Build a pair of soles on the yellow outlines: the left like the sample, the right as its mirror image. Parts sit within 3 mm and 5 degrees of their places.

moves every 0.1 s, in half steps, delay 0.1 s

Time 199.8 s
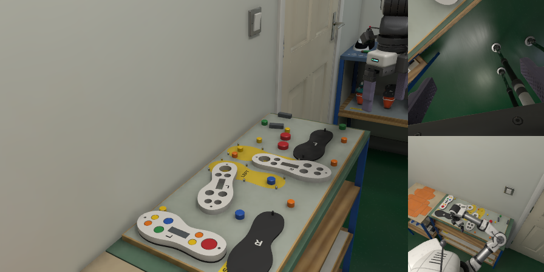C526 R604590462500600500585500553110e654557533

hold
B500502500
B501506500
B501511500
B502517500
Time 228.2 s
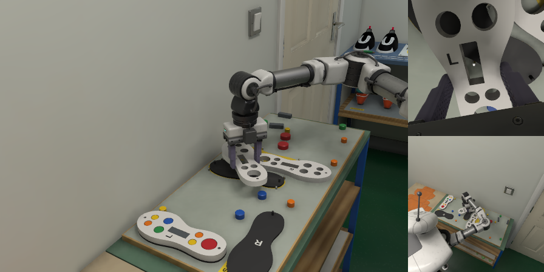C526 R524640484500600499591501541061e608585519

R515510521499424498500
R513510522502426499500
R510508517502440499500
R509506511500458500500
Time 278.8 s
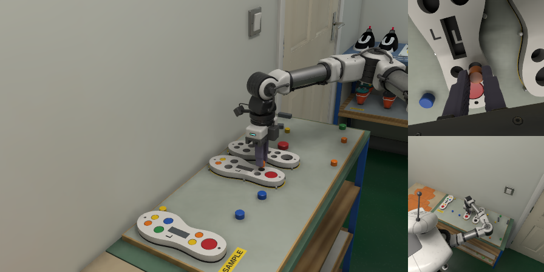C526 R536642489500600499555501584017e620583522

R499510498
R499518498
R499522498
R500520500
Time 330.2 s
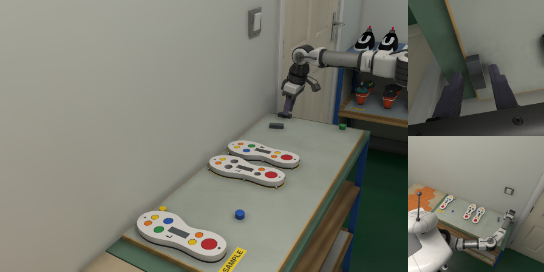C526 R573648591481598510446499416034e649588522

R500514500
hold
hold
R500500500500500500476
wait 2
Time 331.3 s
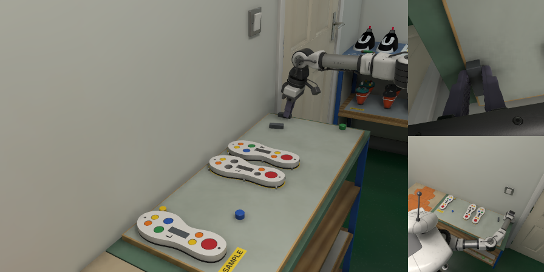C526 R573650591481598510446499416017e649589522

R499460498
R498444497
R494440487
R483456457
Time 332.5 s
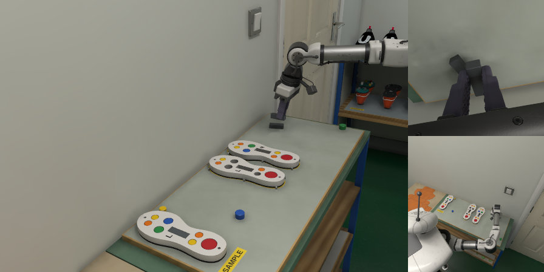C526 R559637554481598512445499416017e656576519

R456500400e479492504
R456500400
R454502401
R456512405
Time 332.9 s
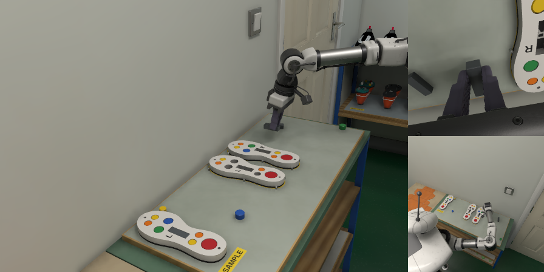C526 R550637533482598511445499416017e650574520

R458520411
R467522431
R476518453
R490510476
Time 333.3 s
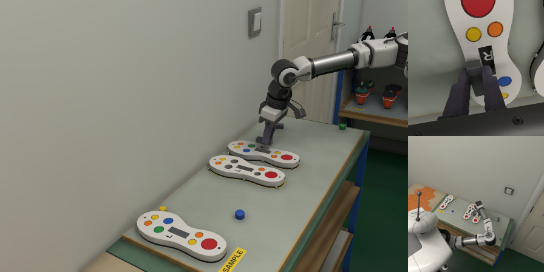C526 R543641517482598511445499416017e642573521

hold
hold
hold
hold
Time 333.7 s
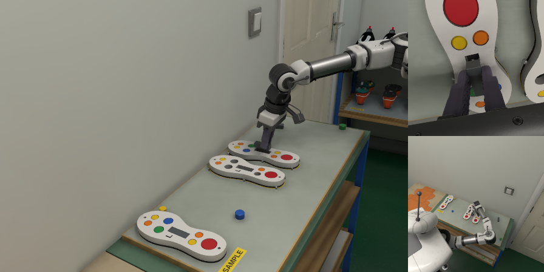C526 R542642515482598511445499416017e642573521

hold
R500510500
R501518502499500498500
R500522500
R500518500
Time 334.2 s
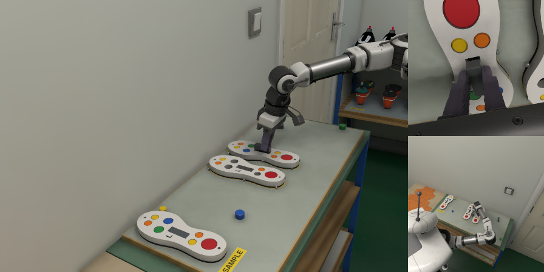C526 R542645515482598511445499416017e641575521

R500512500
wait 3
R500500500500500500510
R500500500500500500509
hold
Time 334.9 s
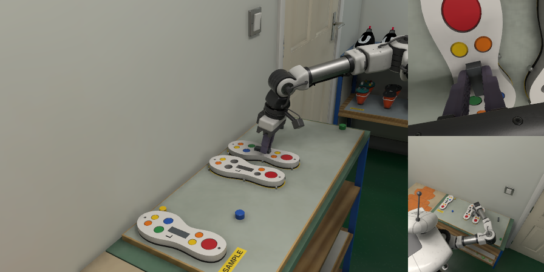C526 R542646515482598511445499416017e641575521

hold
hold
hold
R500488500
R500468500
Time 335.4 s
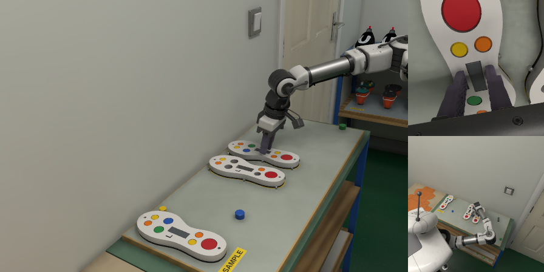C526 R542646515482598510445499416026e641575521

R514460512500498500500
R540470534500494500500
R559482558500488500508
R566492577500484500500
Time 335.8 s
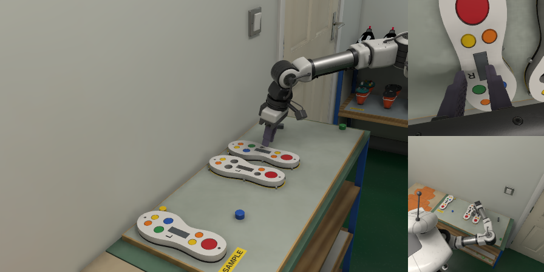C526 R547640520482598510448499415026e649573520

R561498589500482500500
R553502599500482500500
R542502603500484500500
R530500608500484500500
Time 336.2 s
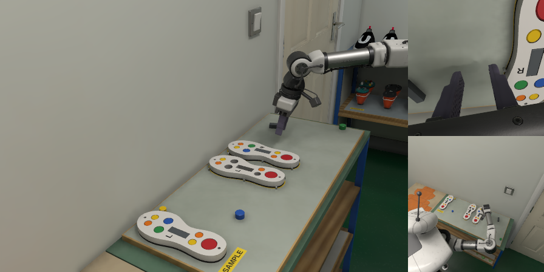C526 R559639538480598507459499409034e660577518

R519502608500484500500
R509506607502484499500
R503510594502488499500
R498512569501492502500
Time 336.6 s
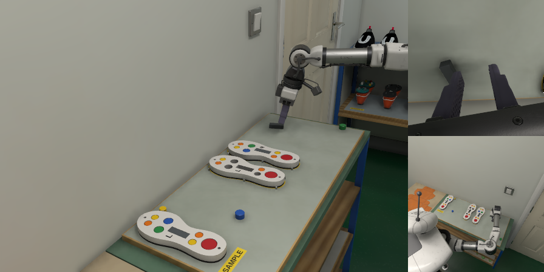C526 R562640561480598505469499405034e655582520

R497510542501496502500
hold
R498500504502500499500
hold
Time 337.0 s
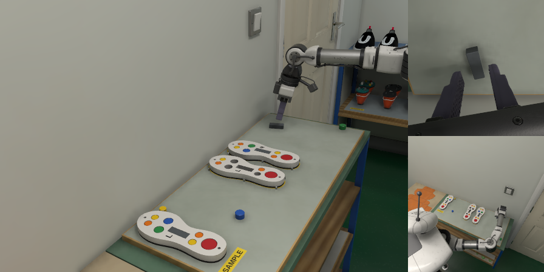C526 R562641568479598505472498404034e653583521

R500500500
R500508500
R500520500
R499530498
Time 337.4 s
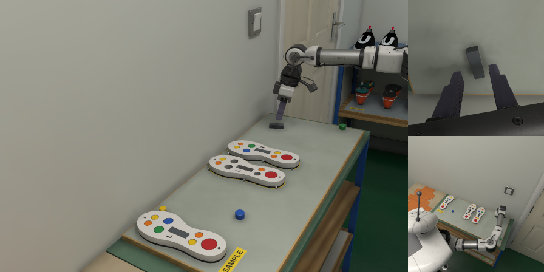C526 R562642568479598505472499404034e653584521

R499532498500498500500
R500528500
R500524500
R500518500
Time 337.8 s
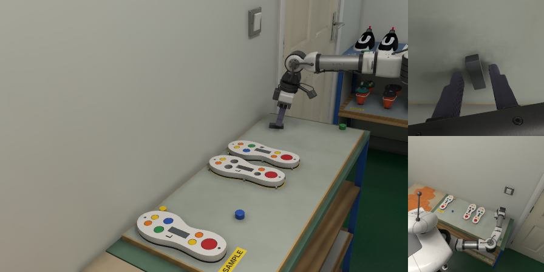C526 R562648568479598505473499404034e653587521

hold
hold
R500498500500500500476
hold
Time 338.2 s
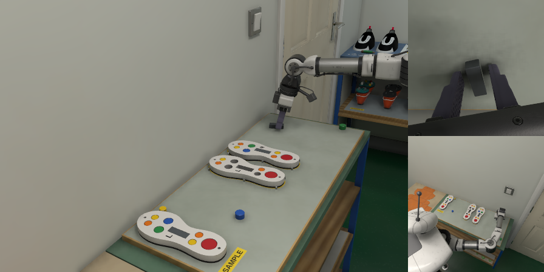C526 R562650568479598505473499404034e653587521

hold
hold
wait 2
R500498500
R500480500
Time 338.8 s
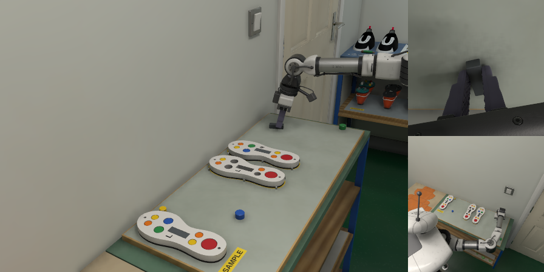C526 R562650568479598505473499404017e653587521

R500460500
R499442494
R494440483500502500500
R480456451500506500500
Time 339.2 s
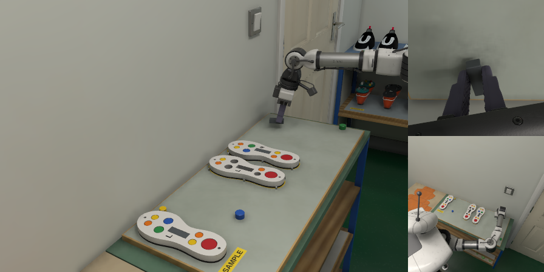C526 R561641567479598505473499404017e653582521

R466482420500510500500
R457496402500510500500
R455502399500510500500
R454500397500510500500e482488501
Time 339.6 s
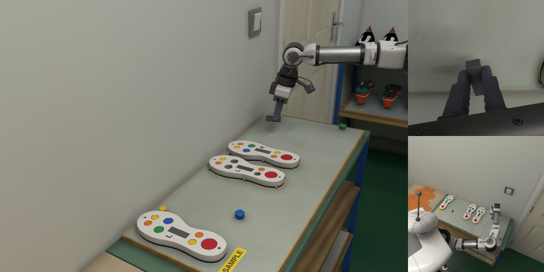C526 R554637551480598507466499406017e652577520

R454500397500510500500
R454500397498510501500
R453502400498512501500
R450500399498512501500
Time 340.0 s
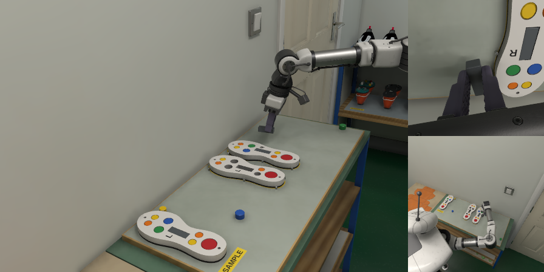C526 R545637530480598508459500409017e646574521

R450500399499510498500
R450500399500510500500
R449502400500510500500
R450510402500510500500
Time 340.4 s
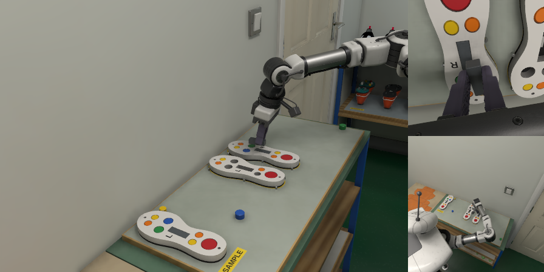C526 R535638509481598510452500412017e632570520

R454518409500510500500
R464522428498508501500
R474518453498506501500
R487512475
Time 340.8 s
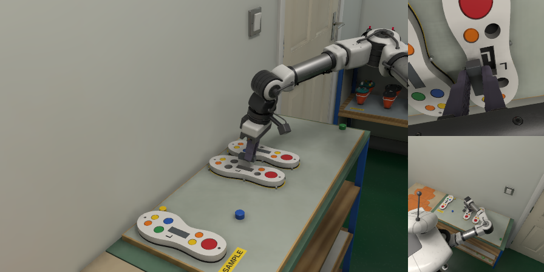C526 R527641492482598511447499415017e619570519

hold
R500500500
hold
hold
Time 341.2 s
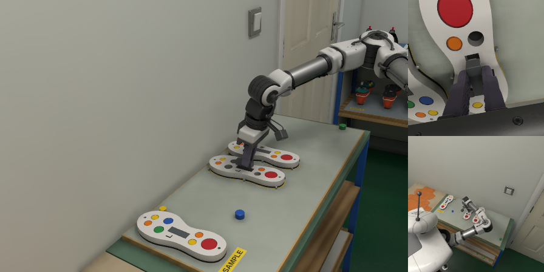C526 R526642490482598511446499416017e618570519

hold
R500508500
R500518500
R500522500
R500518500
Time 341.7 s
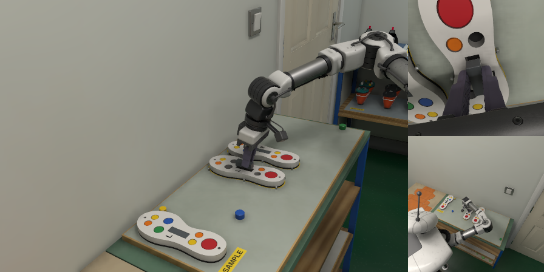C526 R525644490482598511446499416017e618572519

R502510499
hold
R500504500
hold
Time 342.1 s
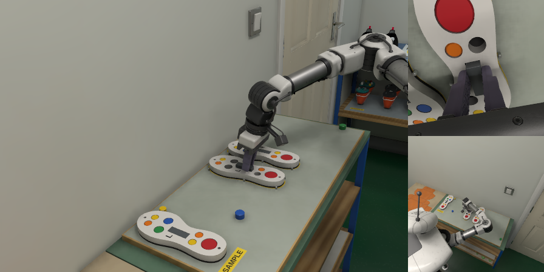C526 R526646490482598511446499416017e618572519

R500500500500500500510
R500500500500500500509
hold
hold
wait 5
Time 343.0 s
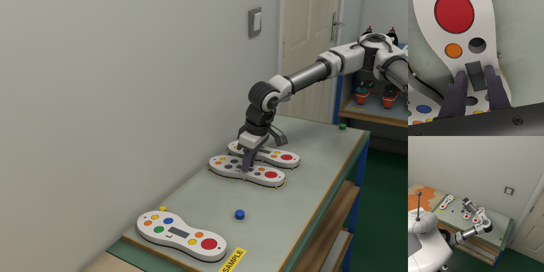C526 R526646490482598511446499416026e618572519

hold
R501496502
R502480503
R506462506500498500500
R526462519499478498500
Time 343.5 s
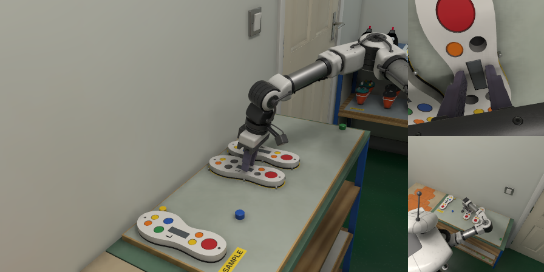C526 R526644490482598511446499416026e619571519

R551474537500454496514
R572490552499438494500
R583498560499430494500
R588502564499426494500
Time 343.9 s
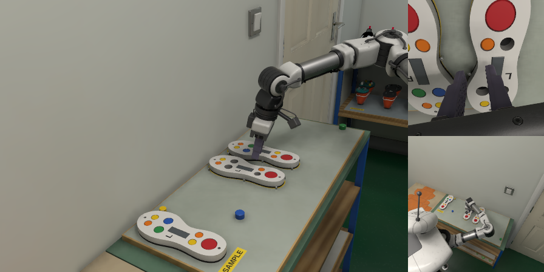C526 R537639499482598504477500403038e637572521

R588502564500424493500
R588500564502424492500e583532494
R588500564503424493500
R589502565503424493500
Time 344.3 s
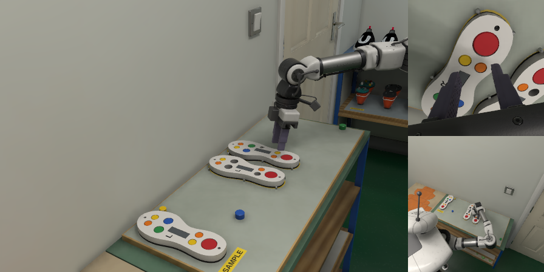C526 R555639512486599496530500405040e655579520

R588500568503424493500
R587500566503424493500
R587500566504424495500
R590500567504424495500
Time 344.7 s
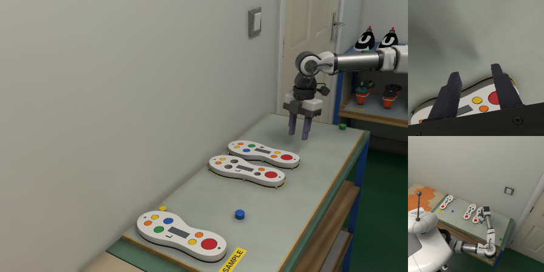C526 R573639526493599493575500433040e668582516

R588500568505424497500
R588500568505424497500
R588500568505424497500
R587500566506424499500
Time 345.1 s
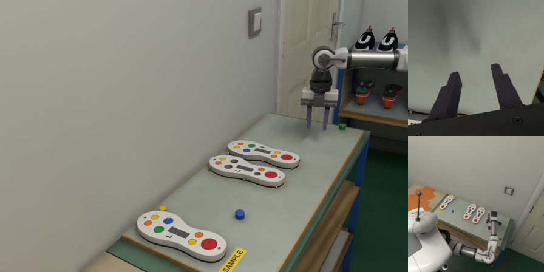C526 R592639540498600494598501481040e678584511

R585500567507424500500
R585504567505426501500
R582508565504430500500
R566512551504442500500
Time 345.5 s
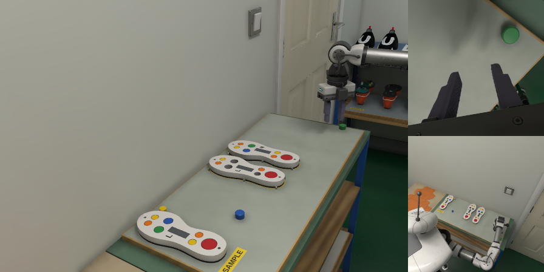C526 R609640554499600497594502534040e687587507

R545510536503458501500
R523506519503478501500
hold
hold
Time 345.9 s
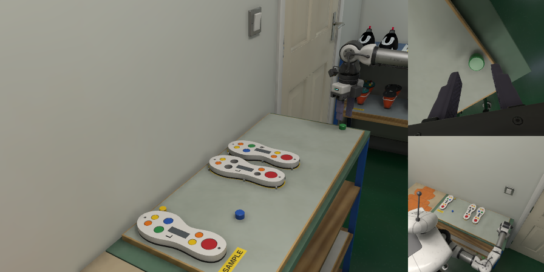C526 R618641560499600499583501556040e689588505

hold
R497514499499500498500
R497528499
R498534501
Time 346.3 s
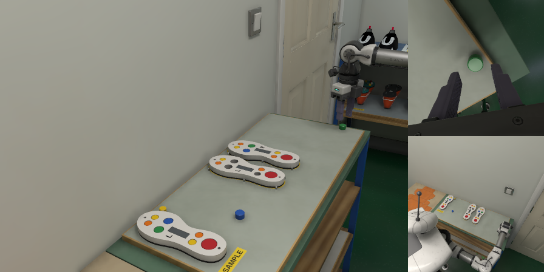C526 R617643560500600499583501556040e688589505

R498530501
R500526500
R499524498
R500514500
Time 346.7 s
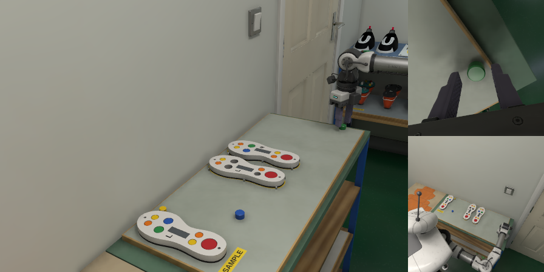C526 R617649560500600499583501556040e688592505

hold
hold
R500500500500500500475
hold
hold
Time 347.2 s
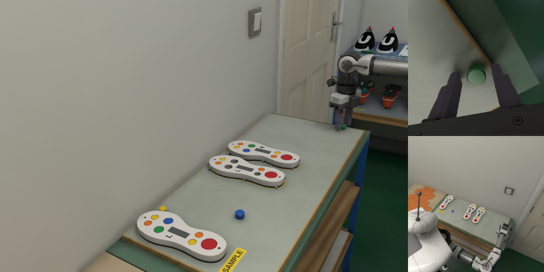C526 R617650560500600499583501556040e688592505

hold
hold
hold
R500496500
R500478500
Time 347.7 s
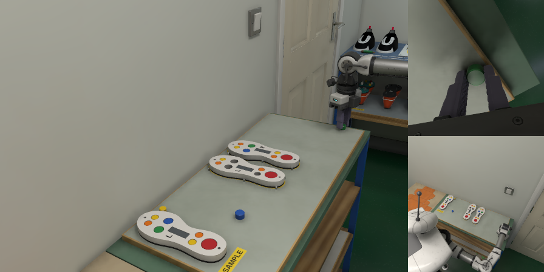C526 R617650560500600499583501556022e688592505

R497458499500500500490
R491444494
R480442486498498501500
R451458469498494501500e481484511
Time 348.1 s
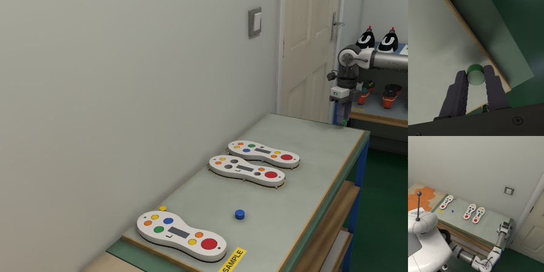C526 R616642560500600499583501556022e688587506

R423482453500492500500e467496522
R405496443500490500500
R403500440500490500500
R403502440500490500500
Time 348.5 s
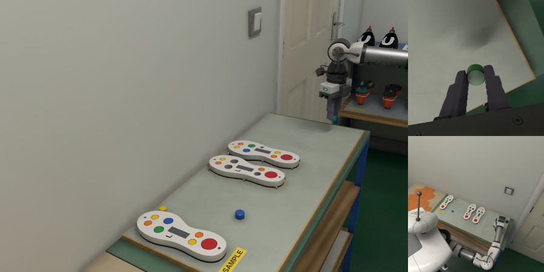C526 R600637550500600499579501561022e679586511

R404500441500490500500
R403500440500488500500
R403500440500490500500
R403502440498490501500
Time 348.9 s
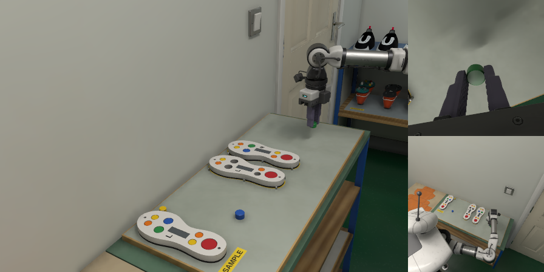C526 R580638537501600499574500567022e665584517

R403500440498490501500
R403500440501490502500
R403500440501490502500
R403500440500488500500
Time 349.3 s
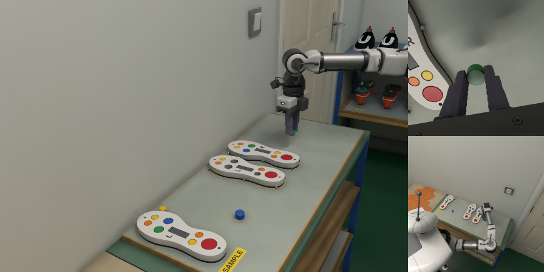C526 R560638525500600499569500572022e648583522

R403500440500488500500
R403500440501490502500
R404500441499490503500
R404500441498490501500
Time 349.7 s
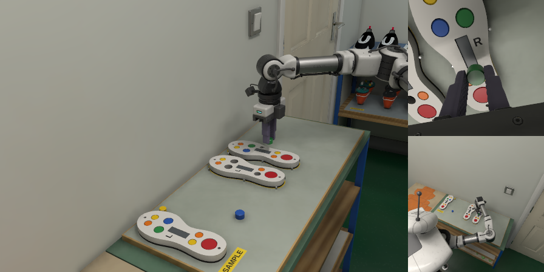C526 R540638512500600499563500577022e627583522

R404502441500490500500
R405510440501490502500
R412518443501490502500
R431522455500492500500
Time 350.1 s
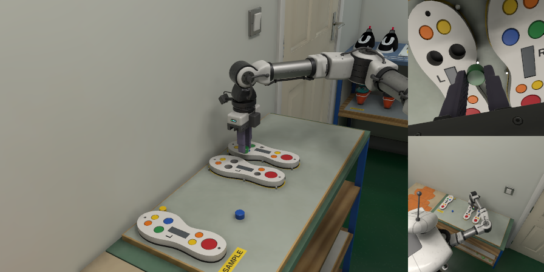C526 R520639500500600499558501582022e606583518

R452518471500494500500
R476510487
hold
hold
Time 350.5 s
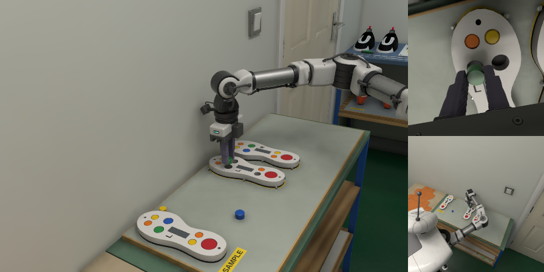C526 R512642495501600499555500584022e599585516

R500500500
R500502500
R502510499
R503520498
R502522499
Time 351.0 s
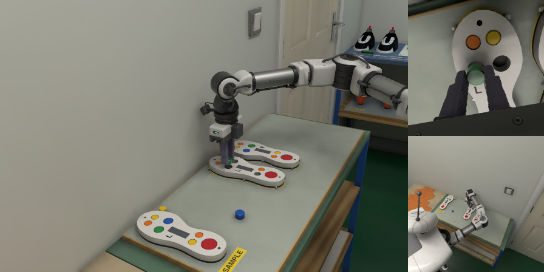C526 R512644494501600499555501584022e599586516

R500520500
R500512500
hold
hold
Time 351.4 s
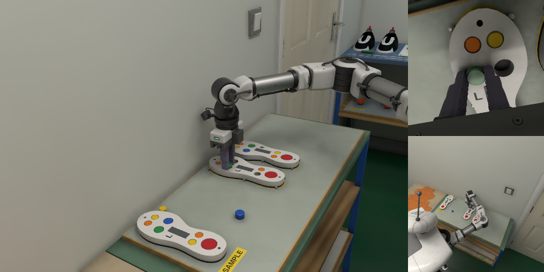C526 R512647494501600499555501584022e599587516

R500498500500500500510
hold
hold
hold
R500498500
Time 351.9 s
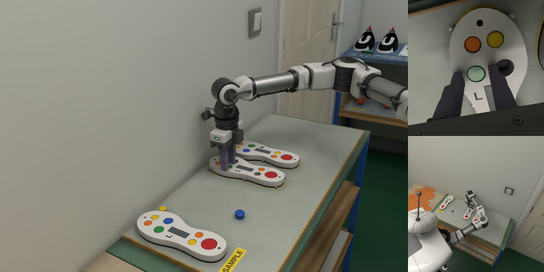C526 R512647494501600499555501584032e599587516

R500480500
R495460496501502502500
R478460479503512505500
R458474458505522509493
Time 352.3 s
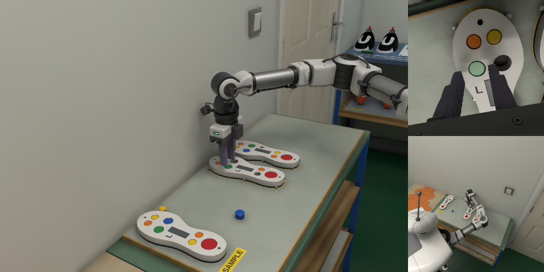C526 R510641493499600500557501582032e598584515

R439488441510528513500e446490472
R430496435513532513500e433494463
R427500430513534513500
R427498430516536514500
